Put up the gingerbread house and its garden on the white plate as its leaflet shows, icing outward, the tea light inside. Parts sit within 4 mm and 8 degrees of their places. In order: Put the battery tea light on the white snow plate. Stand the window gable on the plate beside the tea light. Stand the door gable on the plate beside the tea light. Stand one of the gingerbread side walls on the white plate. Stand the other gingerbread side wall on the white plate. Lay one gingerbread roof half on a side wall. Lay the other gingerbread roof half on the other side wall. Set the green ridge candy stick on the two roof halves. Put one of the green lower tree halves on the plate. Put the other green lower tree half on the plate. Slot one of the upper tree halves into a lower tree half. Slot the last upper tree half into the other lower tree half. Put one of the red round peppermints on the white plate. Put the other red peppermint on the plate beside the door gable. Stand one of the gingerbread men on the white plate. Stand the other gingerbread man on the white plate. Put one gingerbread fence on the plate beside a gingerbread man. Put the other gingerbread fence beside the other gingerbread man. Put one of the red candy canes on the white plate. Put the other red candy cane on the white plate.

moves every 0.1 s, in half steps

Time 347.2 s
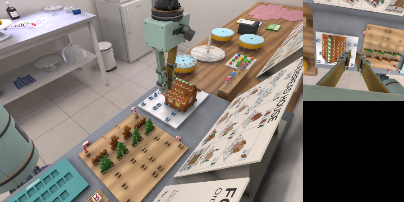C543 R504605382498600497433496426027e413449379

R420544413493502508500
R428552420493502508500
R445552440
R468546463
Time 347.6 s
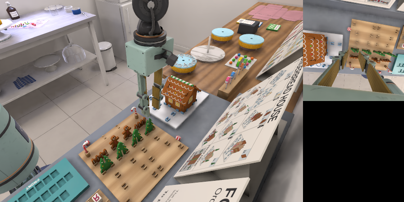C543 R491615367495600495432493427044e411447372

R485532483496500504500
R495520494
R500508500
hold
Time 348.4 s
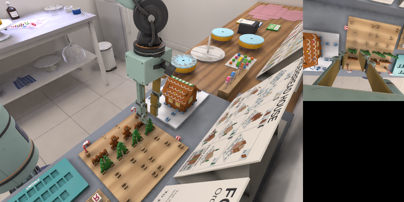C543 R489621366493599493432490427044e415450371

R498544496
R498538496
R499526498
hold
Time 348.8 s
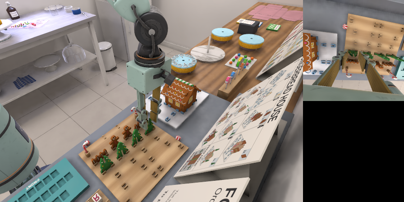C543 R489629365493599493432490427044e419454371

R500504500
hold
R500500500499500498486
hold
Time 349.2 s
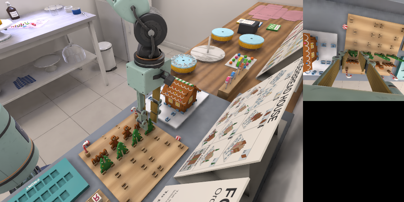C543 R489629365493599492432490427039e419454371

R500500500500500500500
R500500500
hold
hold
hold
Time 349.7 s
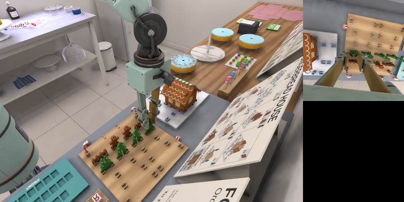C543 R489629365493599493432490427031e419454371

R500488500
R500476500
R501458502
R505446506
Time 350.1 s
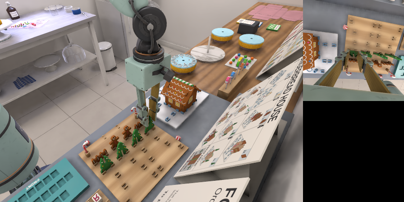C543 R489624365493600493432490427031e416452371

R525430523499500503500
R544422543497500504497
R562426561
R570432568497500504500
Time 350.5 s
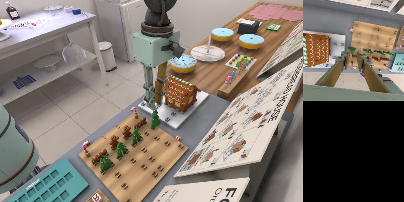C543 R497608373492599491432489428029e413449376

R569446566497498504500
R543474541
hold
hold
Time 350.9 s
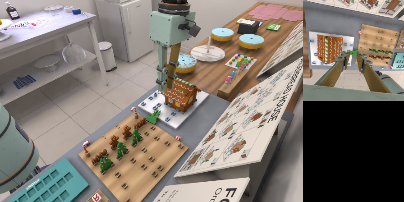C543 R506601382490599489433486427029e416452381

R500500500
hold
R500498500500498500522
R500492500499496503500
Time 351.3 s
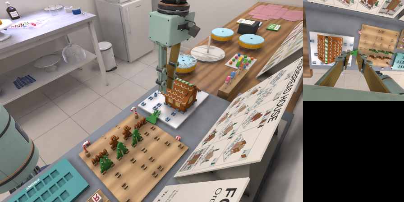C543 R506601382491599490433486427029e416452381

R495496503500488504500
R487510509502474508500
R480530514502458513500
R480544514502444517500
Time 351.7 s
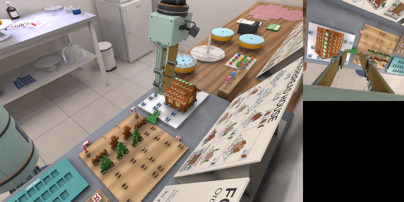C543 R504603384487599489449484416051e417453382

R483548511504436521500
R486544507505432522500
R488538506505432522500
R488536506504432521500
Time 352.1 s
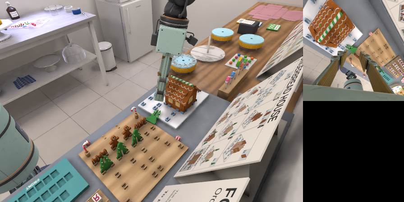C543 R500612385479596483498482402051e424460387

R489538505504430521500
R490538503504432521500
R488540504504432521500
R486546503504432521500
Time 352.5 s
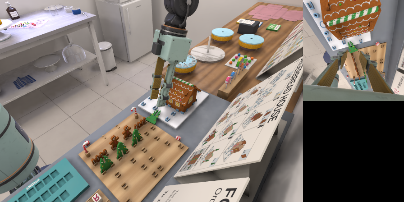C543 R498620386475593474549489413051e429466392

R485550501503436519500
R485556496502446517500
R488548495501462511500
R492530493500480504500
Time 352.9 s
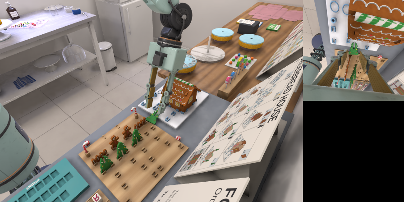C543 R495631386475591466579499439051e434472397

R495514494
hold
hold
R500500500
hold
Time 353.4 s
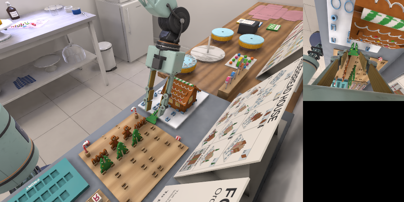C543 R494633385476591465581499441051e434472397

R500504500
R499508498500498500500
R497514495
R494520492
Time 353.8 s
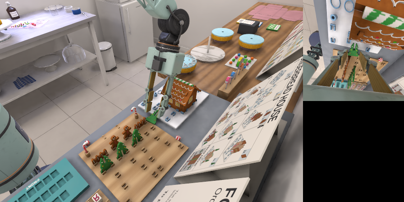C543 R494635385476591465581499442051e434473397

R493522490
R494520492
R497512495
hold
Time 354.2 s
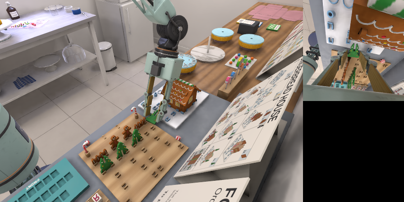C543 R493639383476591465581499442051e436474396

hold
R500500500500500500489
hold
hold
hold
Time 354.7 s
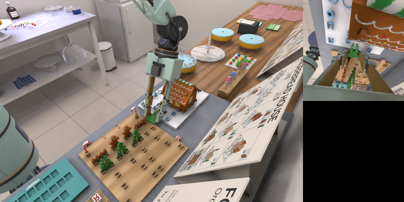C543 R493639383476591465581499442041e436474396

hold
hold
R500500500500500500497
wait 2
R500488500
R500472500
R500450500
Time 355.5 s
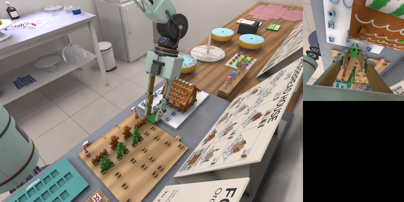C543 R493636383476591465581499442041e435473396

R500436500501504497500
R499436489502524490500
R498446479502546481500
R499466467503560476500
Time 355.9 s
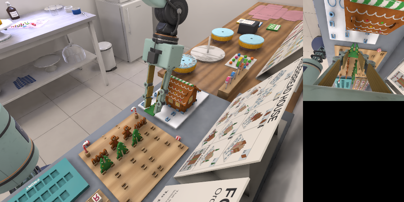C543 R493624381478593470570493429041e427464391

R499482467504562473500
R500492469503562474500
R499494471503562474500
R500496473504560473500
